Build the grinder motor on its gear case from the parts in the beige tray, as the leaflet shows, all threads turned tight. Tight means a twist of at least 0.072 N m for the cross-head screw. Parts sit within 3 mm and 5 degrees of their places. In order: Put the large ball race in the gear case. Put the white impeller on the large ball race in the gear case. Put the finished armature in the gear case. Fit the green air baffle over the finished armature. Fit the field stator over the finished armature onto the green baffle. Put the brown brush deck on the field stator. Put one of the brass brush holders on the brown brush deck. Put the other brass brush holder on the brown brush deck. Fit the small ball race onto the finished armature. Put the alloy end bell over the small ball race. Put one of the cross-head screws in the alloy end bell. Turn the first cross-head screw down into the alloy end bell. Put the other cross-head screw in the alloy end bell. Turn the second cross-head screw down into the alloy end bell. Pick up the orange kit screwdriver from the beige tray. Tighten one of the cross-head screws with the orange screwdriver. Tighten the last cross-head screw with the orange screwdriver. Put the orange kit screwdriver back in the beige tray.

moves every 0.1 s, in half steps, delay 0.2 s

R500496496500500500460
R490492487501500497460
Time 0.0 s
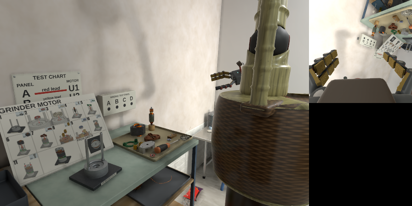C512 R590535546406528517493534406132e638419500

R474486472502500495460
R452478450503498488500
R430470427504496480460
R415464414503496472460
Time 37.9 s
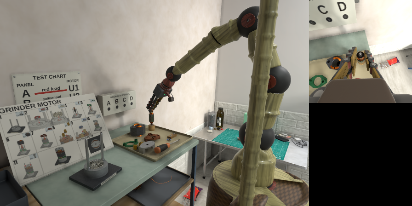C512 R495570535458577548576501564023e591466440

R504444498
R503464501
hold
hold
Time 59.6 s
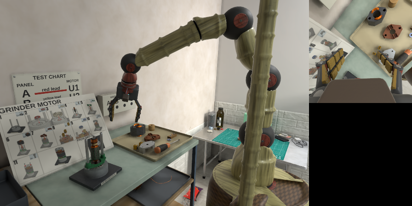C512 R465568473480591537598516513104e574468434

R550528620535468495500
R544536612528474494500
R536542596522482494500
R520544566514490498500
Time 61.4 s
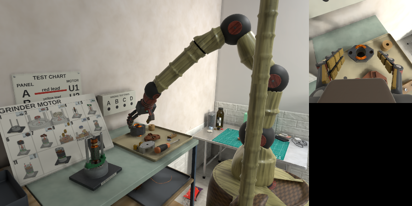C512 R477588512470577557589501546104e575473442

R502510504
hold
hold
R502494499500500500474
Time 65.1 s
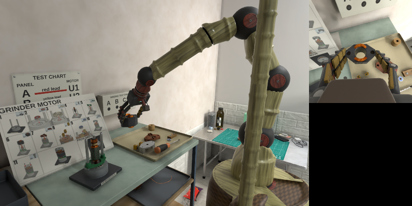C512 R467569484464578551582500558090e584468434

R467436392501478502500
R469436391499478503500
R469436391499478503500
R469436391501478502500
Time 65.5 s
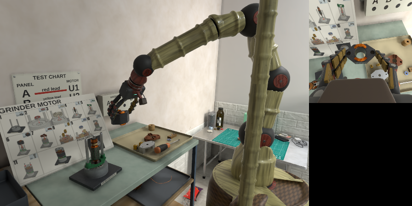C512 R460558462457578545572500569090e587466431

R467436392501480502500
R467438392502480504500
R470452399502482504500
R476476410502486504500
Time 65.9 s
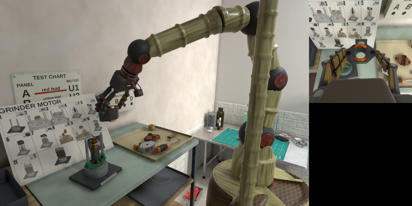C512 R453546439451578538562500579090e587465428

R479516426500490504500
R484550443499492503500
R492558468
R500540487
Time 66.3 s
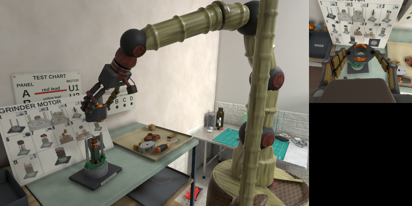C512 R447542421446577534553500585090e582466425

R505516497
hold
hold
hold
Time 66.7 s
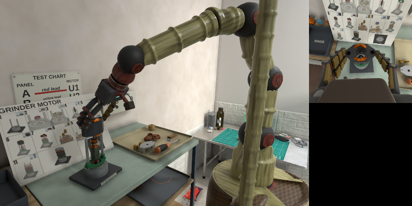C512 R445553416445577533552501586090e578468423

hold
hold
hold
R504492500
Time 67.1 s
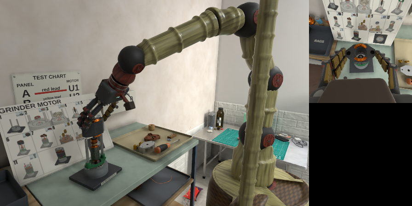C512 R445553416445577532552501586090e578468423

R504494500
R504496498
R504498498
R504498498
R504498500
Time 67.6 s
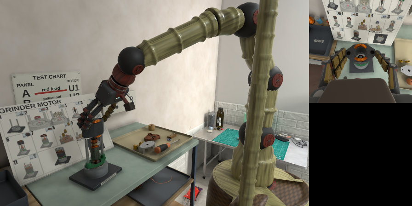C512 R445554417445577532552501586090e578468423

R504498500
R506500499
R505500497
R504500498
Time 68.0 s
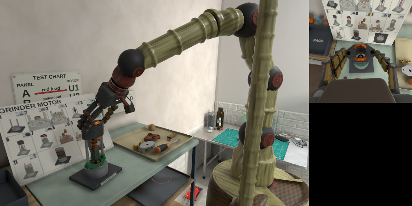C512 R445556417445577532552501586090e577468423

R504498498
R504496500
hold
hold
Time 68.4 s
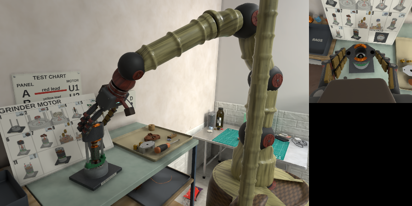C512 R445558416445577532552501586090e577468423

hold
R504506498
R504524498
R504536498
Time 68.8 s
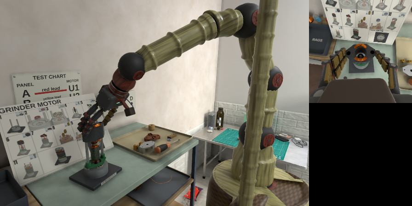C512 R445558417445577532552501586090e577468423

R504534498
R505532497
R506534499
R505534497
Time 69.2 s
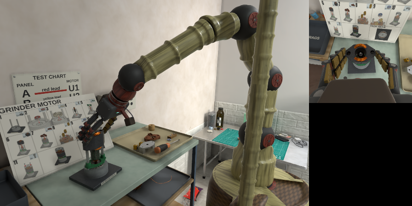C512 R444566416445577532552501586090e574470422

R504532498
R504522498
R504512498
R505504497
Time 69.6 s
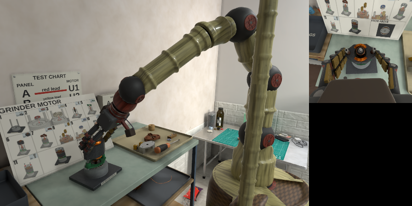C512 R444575416445577533552501586090e571472421

R505504497
hold
hold
hold
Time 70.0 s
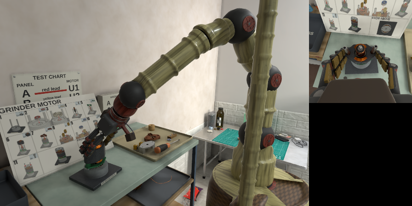C512 R445578416445577533552501586090e569473420

R504492500
R503494501500500500510
R503494501500500500509
hold
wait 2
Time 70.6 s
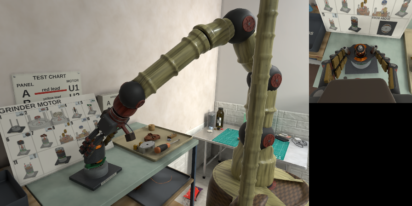C512 R444578416445577532552501586091e569473421

hold
hold
R504498500
hold
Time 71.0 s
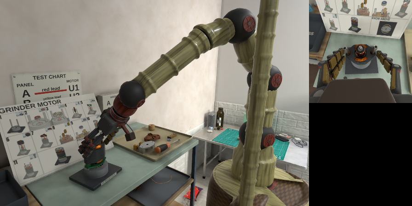C512 R444578416445577533552501586099e569473420

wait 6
R511476495
R522454490
R533428485
R539420488500500500505
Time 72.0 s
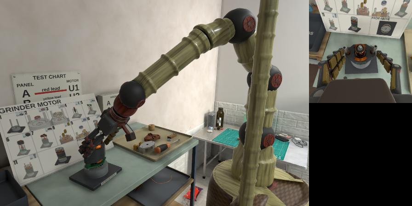C512 R445577416445577533552500586099e570472421

R544418513499504498500
R547428544499508498500
R553460575496512497500
R557500593496516497500
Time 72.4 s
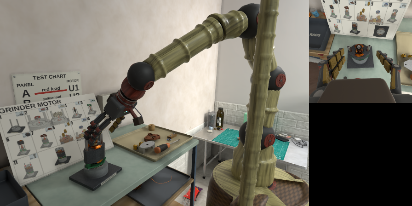C512 R452562415445577533552501585099e581468424

R559528603498520496500e531494514
R563538605498522496500e525496510
R565542606498524496500e522498510
R565544606499524498500e517502508
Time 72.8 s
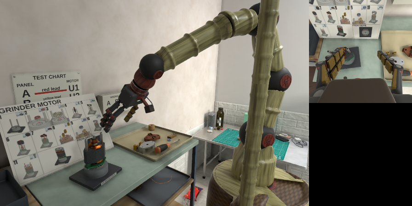C512 R462559430449578535559502581104e592466428

R566544608501526497500e511504506
R564544609501526497500e506504504
R564542609501526497500e504506503
R563540607502524499500e497506504
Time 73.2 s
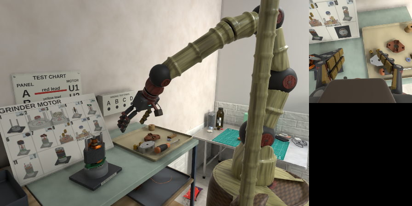C512 R476570455458580542573502568104e597466430

R565542606502522499500e495504504
R564544605502520499500
R556550597502516499500
R543554583503512501500
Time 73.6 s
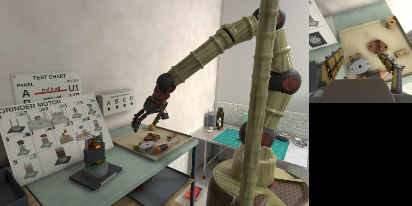C512 R489579478466581548583502555104e598467431

R524550557
R509540529
R502520510
R501506502502500499500
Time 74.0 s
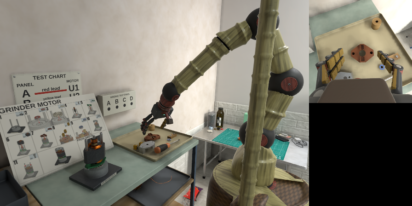C512 R497591495470581551588502548104e594469433

R502496499
hold
hold
hold
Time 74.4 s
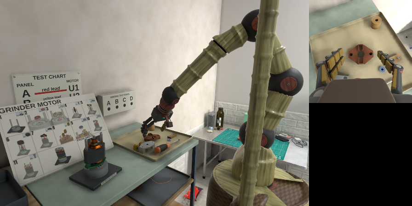C512 R497594496471580552588501548104e592470434

hold
R500514504
R498528510
R499534512
R500524509
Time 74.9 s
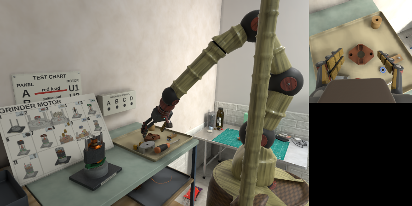C512 R497596497471580552588501548104e591471434

R502512504
hold
hold
R502498499500500500476
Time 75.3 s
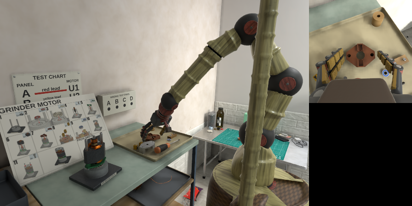C512 R496601498471580552588501548104e587473436

hold
hold
hold
hold
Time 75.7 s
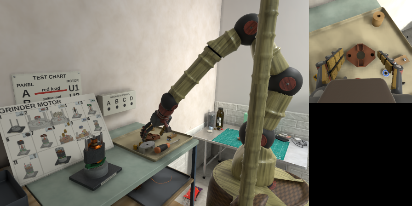C512 R496601498471580552588501548104e587473436

hold
hold
hold
R503492501
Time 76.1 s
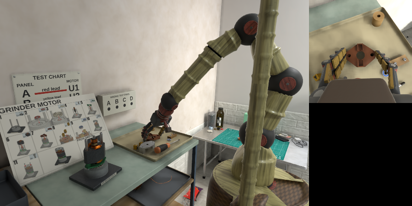C512 R496601498471580552588501548090e587473436

R503478501
R503462501
R504454498
R502458499
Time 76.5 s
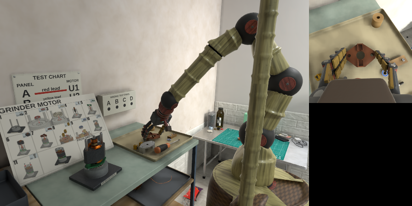C512 R496598498471580552588501548090e588473436

R502474499
hold
hold
hold
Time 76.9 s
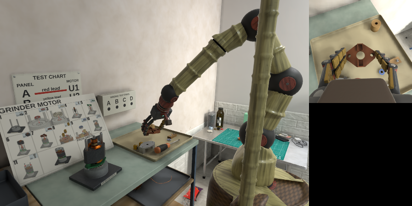C512 R496592498471580552588501548090e591470434

hold
R492484482500498500500
R478472462500496500500
R460454437500492500500
R448444418498488501500
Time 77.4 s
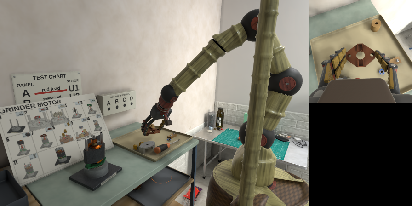C512 R496591497471580552588501548090e592470434

R441438406497484499500
R439436403497482499500
R436434402497480499500
R436434402497478499500
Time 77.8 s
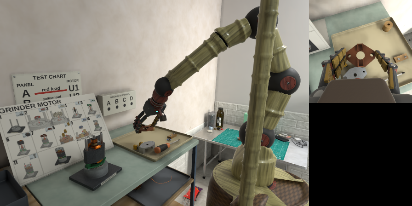C512 R486581481467580550584500555090e593468432

R436434402497476499500
R437434399496476502500
R437434399497476504500
R437434399499478503500
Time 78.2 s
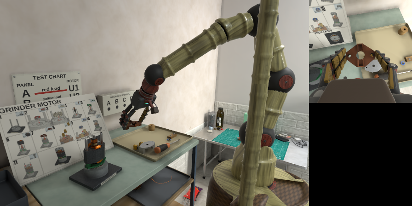C512 R472568461461581544574500567090e592466431

R436434402498478501500
R436434402499478503500
R441444406499482503500
R447460414501484502500
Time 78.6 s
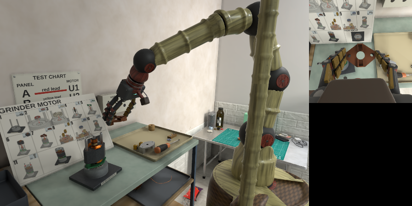C512 R459555440454581537563500578090e588465429

R455504426501488502500
R464542442500490504500
R479556465
R493546486499496503500
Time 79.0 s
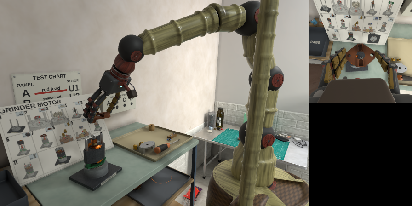C512 R447548422450581532554500584090e579466425

R502524499
hold
hold
R504498498
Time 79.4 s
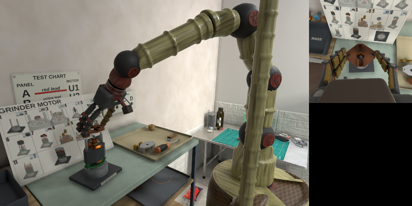C512 R444558417448580530552501586090e574468423

hold
hold
hold
hold
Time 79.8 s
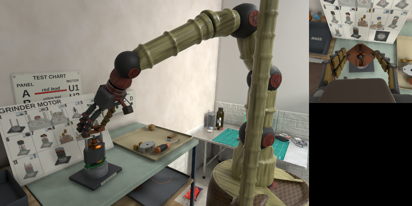C512 R444558417448580530552501586090e574468423

R503498501
R502502499
R502504499
R502504499
R502504499
R504506498
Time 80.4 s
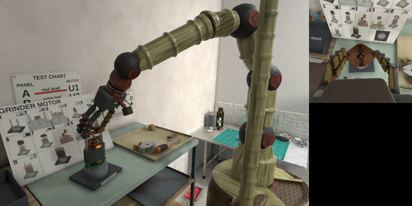C512 R443559417448580530552501586090e574469423

R504508498
R504508500
R503506501
R503506501
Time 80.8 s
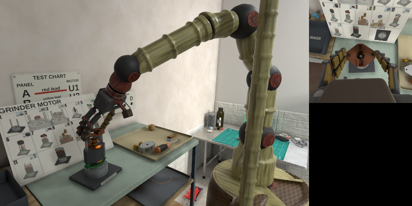C512 R443562417448580530552501586090e573469423

R502508499
R504508498
R504506498
R503506501
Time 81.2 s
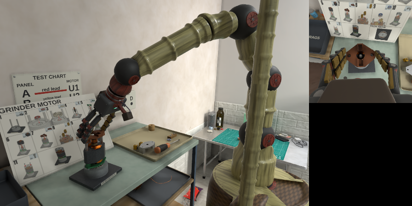C512 R443564417448580530552501586090e572469422

R503508501
R503508501
R504506498
R504506498
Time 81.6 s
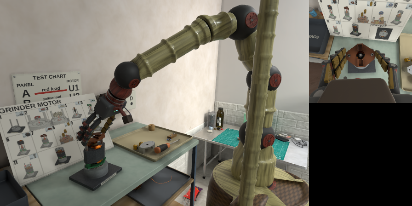C512 R443566417448580530552501586090e572470422

R504508500
R503508501
R502506499
R502506499
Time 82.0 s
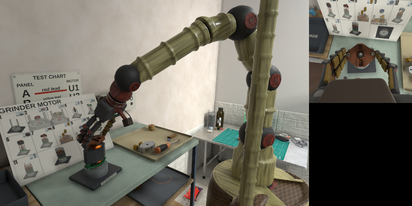C512 R443569417448580530552501586090e571470422

R504508498
R503508501
hold
hold
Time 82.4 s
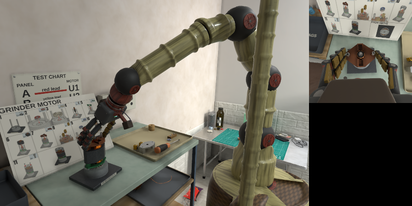C512 R443570417448580530552501586090e570471422

hold
R503496501500500500510
hold
hold
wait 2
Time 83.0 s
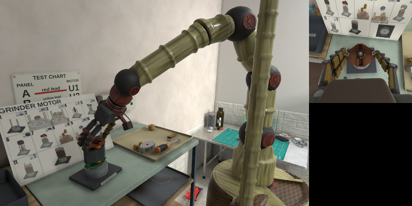C512 R443571417448580530552501586090e570471422

R504496498
hold
hold
hold
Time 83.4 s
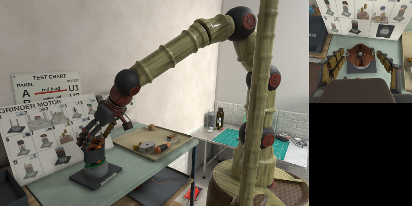C512 R443571417448580530552501586100e570471422

R511474495
R520450491500500500460
R529424491498500501460
R534416497496504500460
R531406514488516499500
